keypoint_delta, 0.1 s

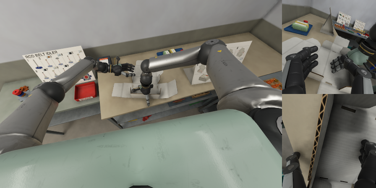R 31 689 355, 0 100 0, -30 0 95, 126, tips 0 -87 138, 23 87 138, 0 88 138, -23 88 137. L -65 557 493, 96 27 7, 15 -26 -96, 60, tips 0 40 145, 23 -38 147, 0 -38 147, -23 -38 146. Base. Head -11 62. Camera 697, 0 88 47, 100 0 0

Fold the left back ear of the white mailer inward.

R498511508508490485505509484t500504502i500499502m500497502r500496502 L512500526504504516479537507t500500500i500501500m500500500 B500500500
